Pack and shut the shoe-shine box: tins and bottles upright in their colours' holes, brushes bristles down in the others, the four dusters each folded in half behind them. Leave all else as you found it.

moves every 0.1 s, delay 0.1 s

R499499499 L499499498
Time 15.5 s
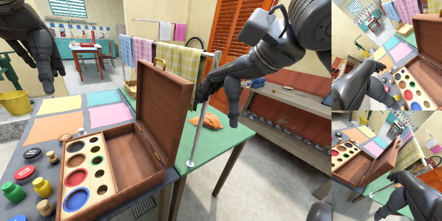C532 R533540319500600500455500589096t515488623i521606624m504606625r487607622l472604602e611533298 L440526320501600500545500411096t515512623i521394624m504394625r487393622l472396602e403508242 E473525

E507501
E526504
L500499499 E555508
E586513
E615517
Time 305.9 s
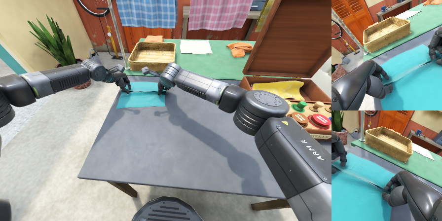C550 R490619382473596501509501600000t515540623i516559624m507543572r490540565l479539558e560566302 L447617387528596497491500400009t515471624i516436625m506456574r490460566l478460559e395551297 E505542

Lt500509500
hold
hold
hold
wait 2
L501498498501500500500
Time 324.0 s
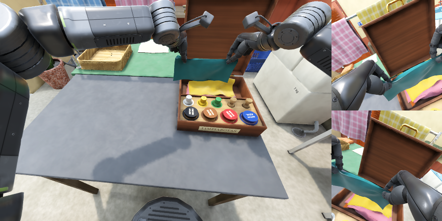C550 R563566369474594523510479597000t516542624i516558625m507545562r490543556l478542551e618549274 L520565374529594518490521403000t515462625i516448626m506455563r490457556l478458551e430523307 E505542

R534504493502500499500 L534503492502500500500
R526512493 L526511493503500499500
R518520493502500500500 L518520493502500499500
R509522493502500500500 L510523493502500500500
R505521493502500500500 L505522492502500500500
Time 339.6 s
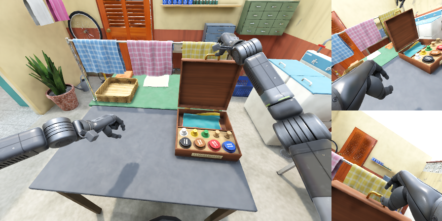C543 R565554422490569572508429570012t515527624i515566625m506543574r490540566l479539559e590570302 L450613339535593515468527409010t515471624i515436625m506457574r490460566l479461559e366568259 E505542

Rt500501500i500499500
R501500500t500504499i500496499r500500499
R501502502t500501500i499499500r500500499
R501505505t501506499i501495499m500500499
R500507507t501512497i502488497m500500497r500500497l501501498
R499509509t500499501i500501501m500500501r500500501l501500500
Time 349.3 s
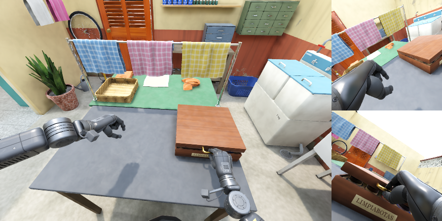C543 R554644331491563577507423563000t515544624i517552625m507545563r490543556l478542551e596624210 L450614339535593515468527409010t515471624i515436625m506457574r490460566l479461559e366568259 E505542

R500510496
R500508496
R500507496i504477488
R500506496
hold
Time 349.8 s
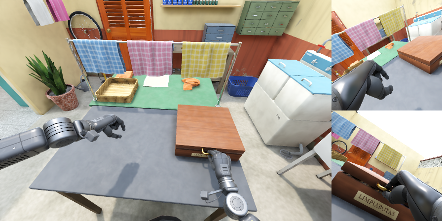C543 R554647331491562578507422563000t515544624i517552625m507545563r490543556l478542551e593625210 L450614339535593515468527409010t515471624i515436625m506457574r490460566l479461559e366568259 E505542

hold
hold
R500499497t502512495i502488495
R500496498t500499500i500499500
R500496498t500495500i499504500m500499503r500498502l500499502
R500498497t500489500i498510500m500500506r500499504l501498503
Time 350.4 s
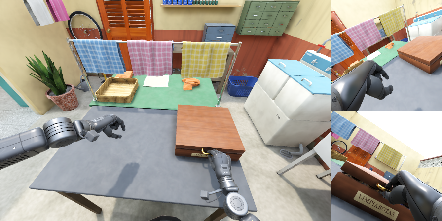C543 R554646331491562578507423563000t515542624i518553625m507545563r490543556l478542551e594625210 L450614340535593515468527409010t515471624i515436625m506457574r490460566l479461559e366568259 E505542

R500500496t501487500i498513500m500499504r500497505l501498506
R501500497t500488499i498509500m500500506r500499506l501499503
R501499498t500493499i499503500m500500505l500500502
R501498498t500499500m499500505r500500504l500500502
R501497497t500503501r500500502e505497499
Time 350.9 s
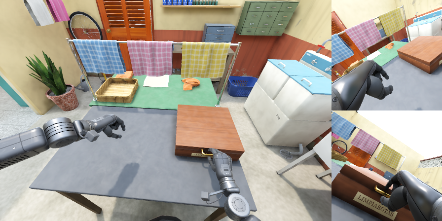C543 R554645329491563577507423563013t515526624i515565625m507544571r490540563l478540556e594624209 L450614340535593515468527409010t515471624i515436625m506457574r490460566l479461559e366568260 E505542

R501496495r500500502
R502495493l500500502
R502494492r500500501
R502493492l501500501
R502492491
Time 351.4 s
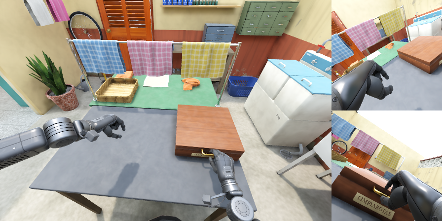C543 R554643326491563577507423563010t515529625i515565625m506543574r490540566l478539559e597622207 L450613340535593515468527409010t515471624i515436625m506457574r490460566l479461559e366568260 E505542

R502492491
R502492492
R502494494
R501496497
R501499499
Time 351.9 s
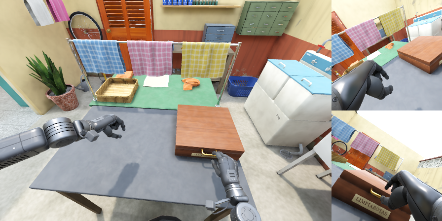C543 R555639321491563577507423563010t515529625i515565625m506543574r490540566l479540559e599619203 L450613340535593515468527409010t515471624i515436625m506457574r490460566l479461559e366568260 E505542

hold
hold
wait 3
R500502503
hold
R501501502
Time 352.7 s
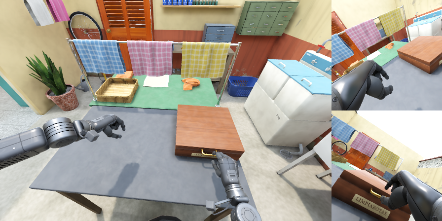C543 R555639322491563577507423563010t515529625i515565625m506543574r490540566l479540559e599619203 L450613340535593515468527409010t515471624i515436625m506457574r490460566l479461559e366568260 E505542

hold
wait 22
R500497501t500495500i500505500 Lt500505500i500494500
R500494502501500500500t500489500i500511500 Lt500511500i500488500
R501490503502500500500t500484500i500516500 Lt500515500i500484500
R501487504502500500500t500482500i500517500 Lt500517500i500483500
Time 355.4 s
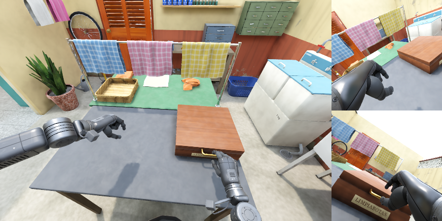C543 R555638322491562578507423563017t515524625i515569625m506544574r490540566l479540559e599619203 L450613340535593515468527409017t515476624i515431625m506457574r490460566l479461559e366568260 E505542

R501484504502500500500t500485500i500514500e507498506 Lt500515500i500486500
R501481505503500499500
R501479505503500499500
R501478505503500499500
R501477506504500500500
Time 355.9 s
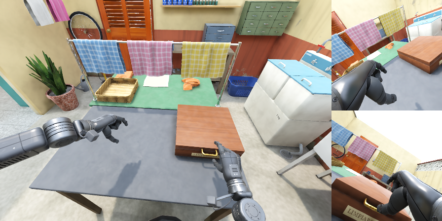C543 R555629324492559580506420559047t515504625i515589625m506544574r490540566l479540559e602619206 L450613340535593515468527409046t515495625i515411625m506457574r490460566l479461559e366568260 E505542

R501477506504500500500
R500478505503500499500
R500478505503500499500e507498510
R501478506504500499500e507498511
R501480505503500500500e505498509
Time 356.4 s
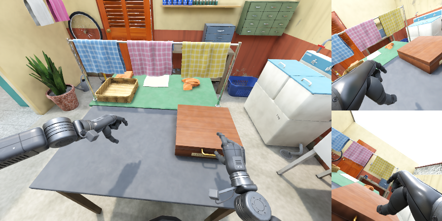C543 R555616326493554584505416554047t515504625i515589625m506544574r490540566l479540559e604618210 L450613340535593515468527409047t515496624i515411625m506457574r490460566l479461559e366568260 E505542

R501483504503500500500e504499508
R501486504e503499507
R501489503502500499500e502500506
R501492502e501500504
R500496502e500500502
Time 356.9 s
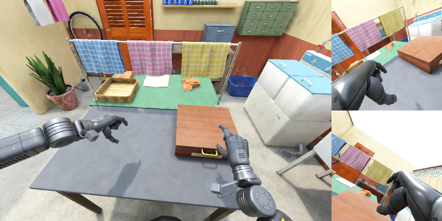C543 R555607328493549587504413550047t515504625i515589625m506544574r490540566l479540559e607617214 L450613340535593515468527409047t515496624i515411625m506457574r490460566l479461559e366568260 E505542

Re500500501
hold
hold
R501500500
hold
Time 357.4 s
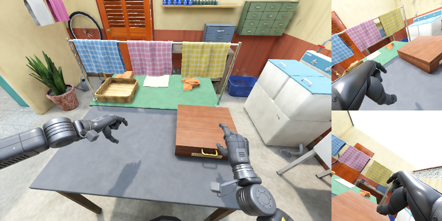C543 R555606329493549587504413549047t515504625i515589625m506544574r490540566l479540559e607617215 L450613340535593515468527409047t515496624i515411625m506457574r490460566l479461559e366568260 E505542

hold
L501500502
hold
hold
hold
hold
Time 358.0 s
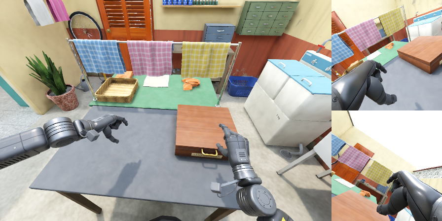C543 R555606329493549587504413549047t515504625i515589625m506544574r490540566l479540559e607617215 L450614340535593515468527409047t515496624i515411625m506457574r490460566l479461559e366568260 E505542

hold
hold
hold
hold
hold
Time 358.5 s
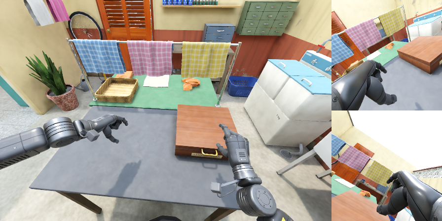C543 R555606329493549587504413549047t515504625i515589625m506544574r490540566l479540559e607617215 L450614340535593515468527409047t515496624i515411625m506457574r490460566l479461559e366568260 E505542

hold
hold
hold
hold
hold
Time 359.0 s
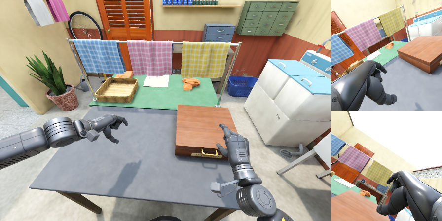C543 R555606329493549587504413549047t515504625i515589625m506544574r490540566l479540559e607617215 L450614340535593515468527409047t515496624i515411625m506457574r490460566l479461559e366568260 E505542

done
